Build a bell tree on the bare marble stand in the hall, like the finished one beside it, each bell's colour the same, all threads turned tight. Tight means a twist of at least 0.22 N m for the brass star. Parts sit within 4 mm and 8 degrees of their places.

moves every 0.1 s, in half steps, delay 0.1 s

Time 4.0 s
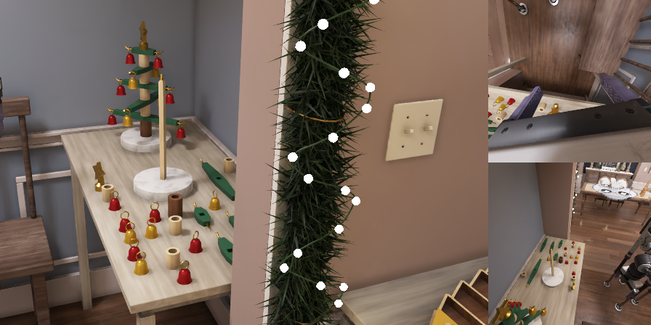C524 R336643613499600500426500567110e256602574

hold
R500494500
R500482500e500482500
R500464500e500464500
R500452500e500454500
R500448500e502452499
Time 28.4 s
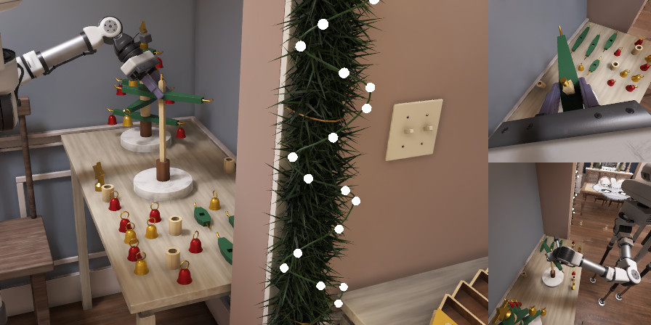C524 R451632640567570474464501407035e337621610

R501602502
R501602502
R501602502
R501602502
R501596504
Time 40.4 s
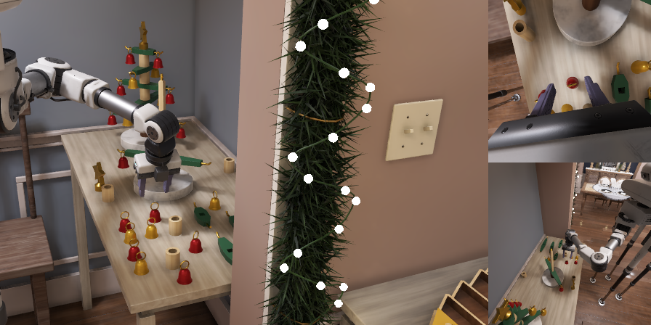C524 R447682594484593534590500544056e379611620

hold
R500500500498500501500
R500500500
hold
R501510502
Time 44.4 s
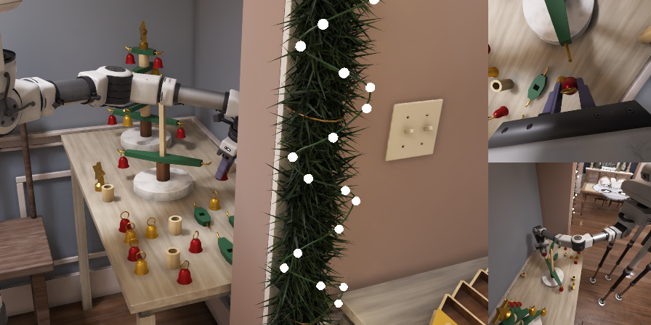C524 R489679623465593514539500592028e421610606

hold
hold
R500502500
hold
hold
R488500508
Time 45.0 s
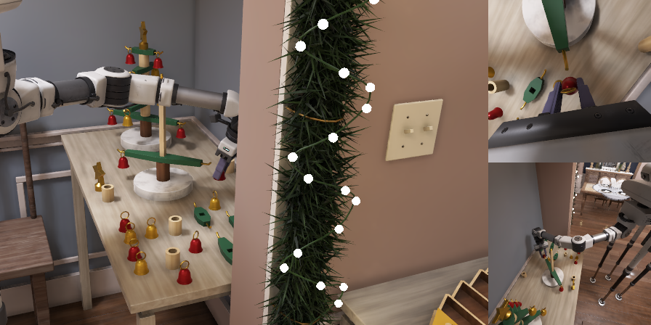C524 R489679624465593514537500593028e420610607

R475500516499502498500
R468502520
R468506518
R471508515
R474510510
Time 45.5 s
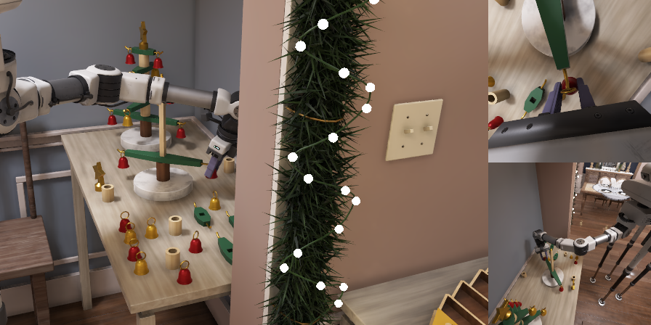C524 R481680629466593514538500592028e412611611

R480512508
R485514507
R493516504
R496516501500500500520
R500510500
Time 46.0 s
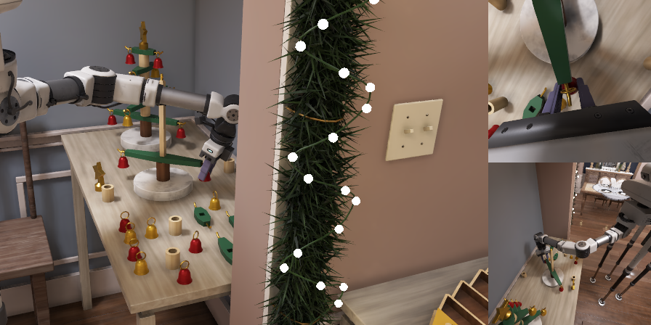C524 R478684630466593514538500592028e409612612

hold
hold
hold
hold
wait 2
R504484499502502501500
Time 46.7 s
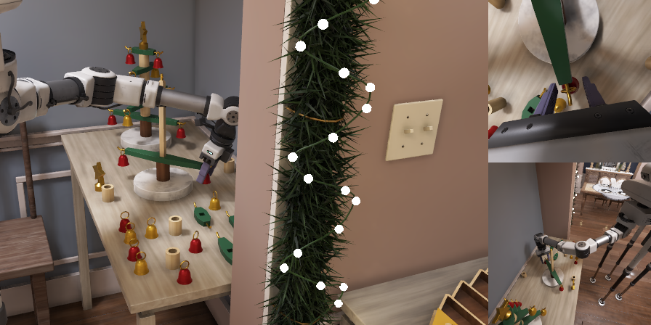C524 R478684630466593514538500592048e409613612

R510466497502504501500
R515438493501512504500
R511420495502524508500
R501424504508538512500e504438501
R494444514513550515508
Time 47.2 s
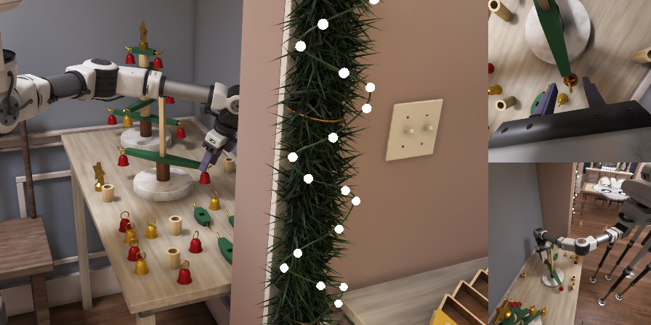C524 R480671629464591521550500587048e412602612

R507466525516560518500e511448495
R530482537518566518500
R560490559521570515500
R577498583522572512500
R568506607521562508500
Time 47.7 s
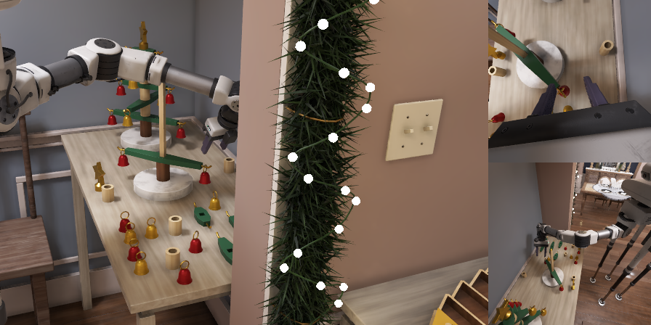C524 R488663640473580554590500544056e417594609

R544516620518548503500
R524530620513538500500
R511540612508530500500
R502552591504518499500
R497560568501508498500
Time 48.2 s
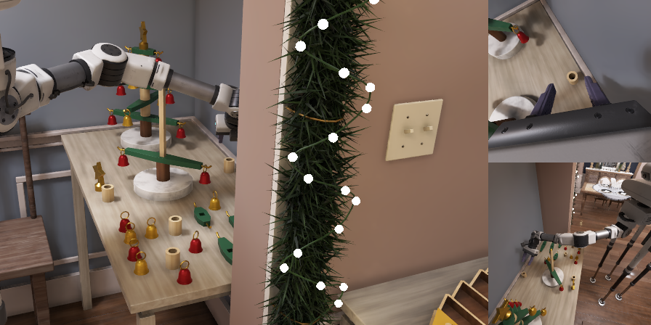C524 R497670669494572569600501508056e417600609

R497556539
R499544517
R500524506
hold
hold
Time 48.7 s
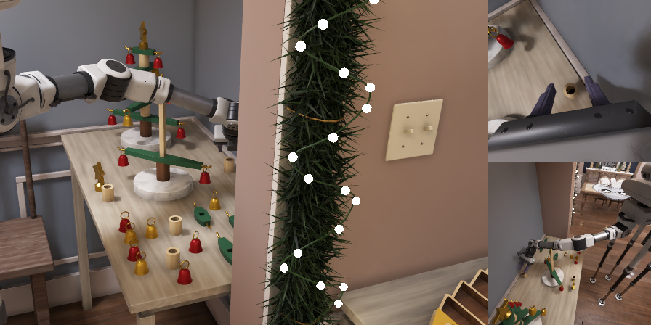C524 R497681677496572570600500506056e419607608

hold
R496512501
R494526502
R495544504
R497554503
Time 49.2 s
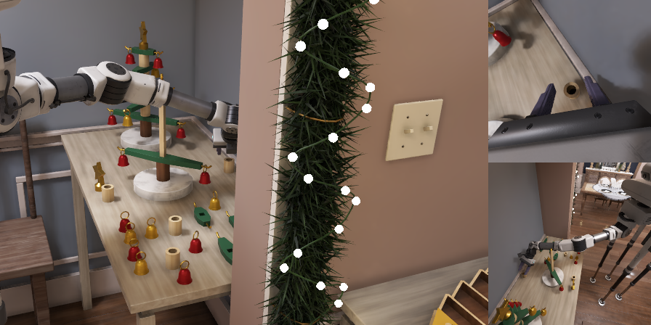C524 R496687677496572569600500506056e419610607

R496550501
R500538500
R500524500
R500518500
R500510500
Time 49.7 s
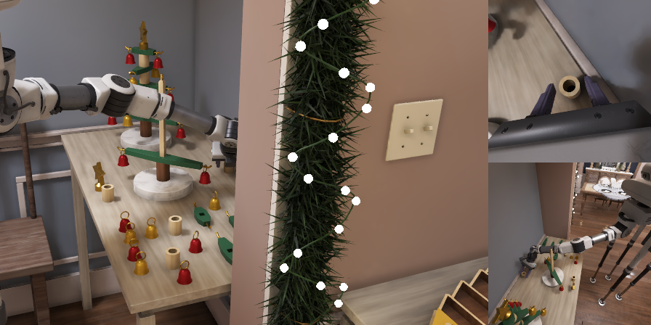C524 R496695678496572570600500506056e421616605

hold
hold
R500500500500500500460
R500500500500500500460
R500500500500500500460
hold
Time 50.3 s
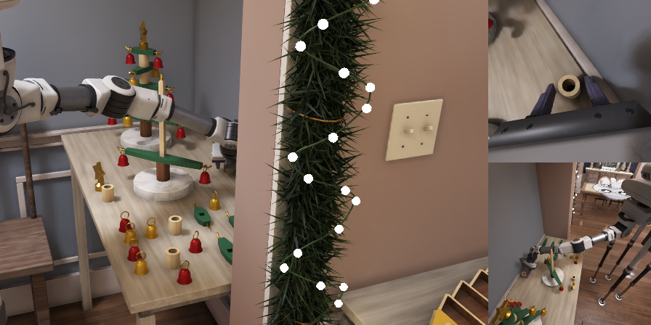C524 R496696677496572570600500506045e421617604

R500500500500500500460
R500500500500500500467
hold
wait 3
R498482499500502500500
R493458498500504500500
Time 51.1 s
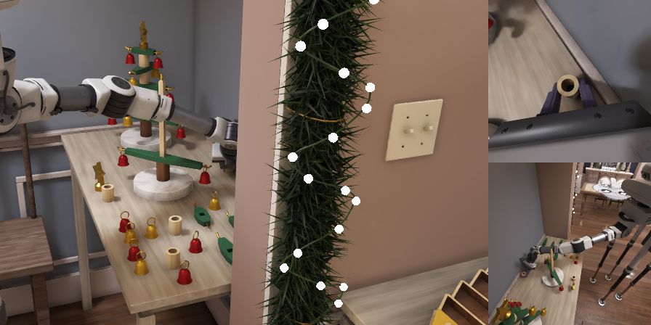C524 R496694677497572570600500505032e421616605

R487422500500508500500
R482394497498512501500
R475374495498514501500
R473366493500514500500
R470364492500514500500e429402519
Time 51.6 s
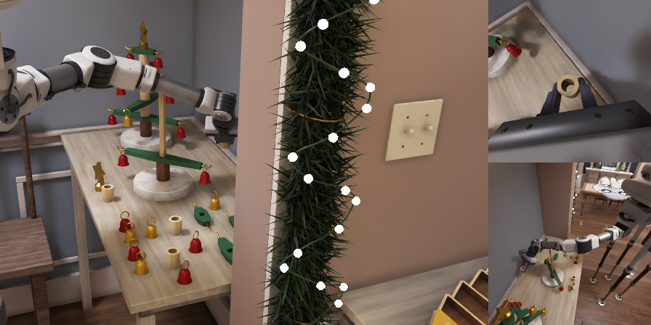C524 R490667676504572570600500495032e405595615

R469366493500516500500e430402511
R467366493500516500500
R462366493500518500500
R455370490498522501500e415430496
R448374488498524501500e399458499
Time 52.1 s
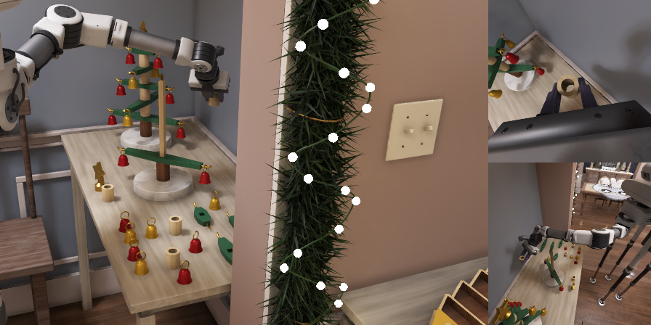C524 R481632674515572568598500478032e385572616

R435384484500530500500e382486502
R420398478500536500500e366504498
R404418464500538500500e355514489
R393438451502536499500e348508473
R389456437502534499500
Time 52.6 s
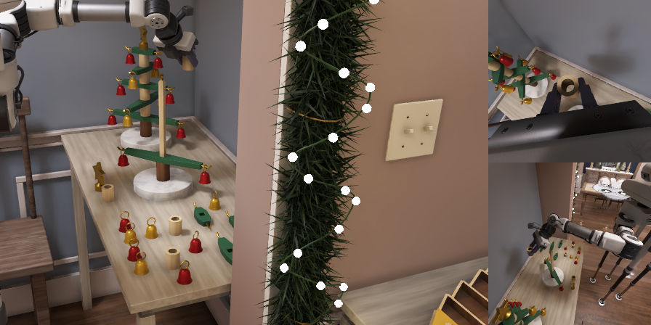C524 R459608665535572560587500450032e349572613

R391466430500530500500
R404474431498524501500
R420480436498518501500
R448488451498512501500
R474494468
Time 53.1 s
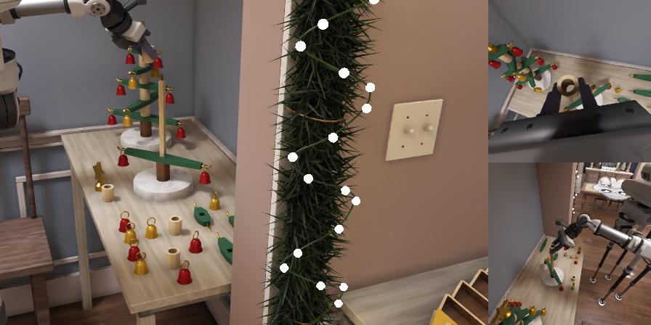C524 R436601648546572552575500434032e321574600

R492498486
hold
hold
R514504498
R531508493
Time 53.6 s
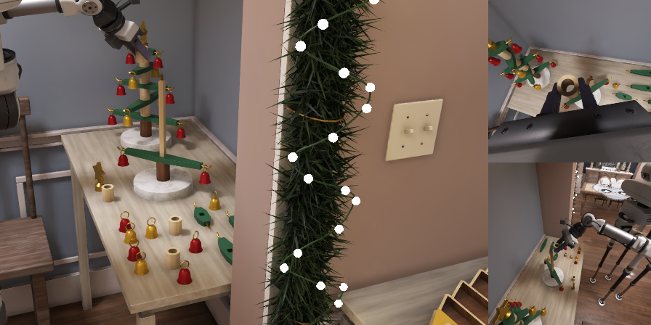C524 R437601646546572552575500433032e321573599

R548514488
R556518485
R548524488
R533530492
R517530495
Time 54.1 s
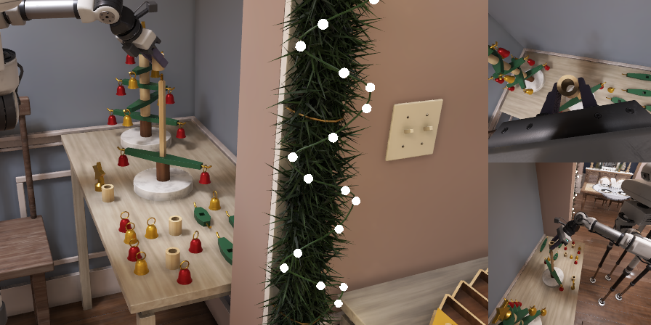C524 R448607643546572552575500434032e331572605

R506528498
R502526499
R500526500
R500526500
R498530501
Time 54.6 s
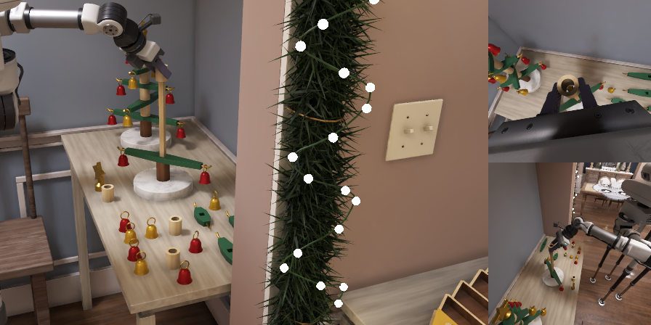C524 R449614643546572552575500433032e331576607

R500540500
R500554500
R500574500
R499590502e503542510
R500598500
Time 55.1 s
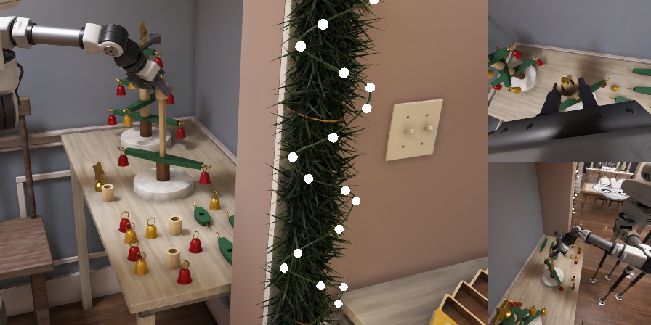C524 R449631643546572552575500433032e331584609

R500598500
R500598500
R501598502
R501596502
R498592501e509558502
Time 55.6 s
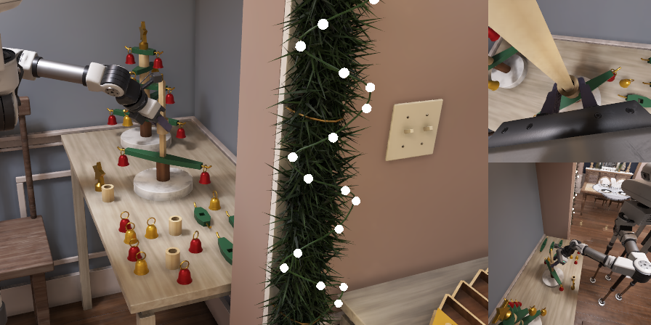C524 R449657643547572551574500433033e332601611

R498574501e506542500
R500550500e502530499
R500532500e502520499
R500520500500500500517
R498510501
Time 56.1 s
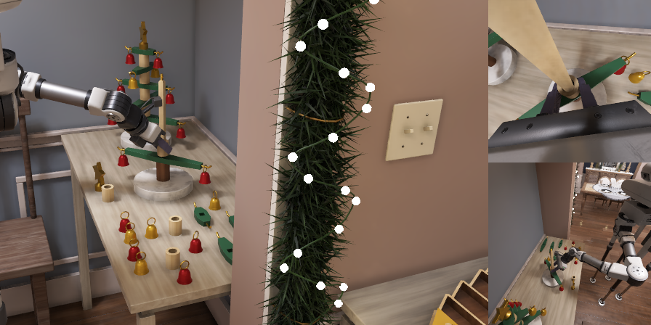C524 R449670643546572552574500433032e333609611

hold
hold
hold
hold
hold
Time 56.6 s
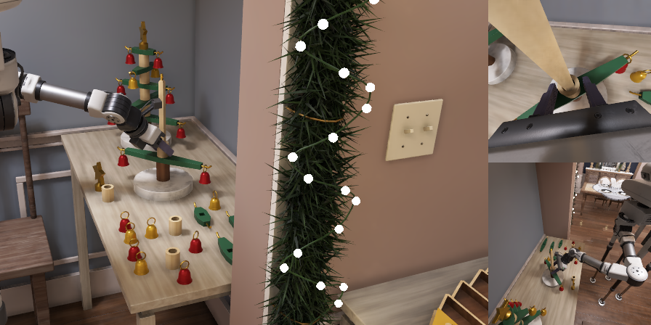C524 R448670643546572552574500433049e332609611

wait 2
R493488492
R485474479
R480450460500504500500
R478432440500512500500
R494420425500522500500
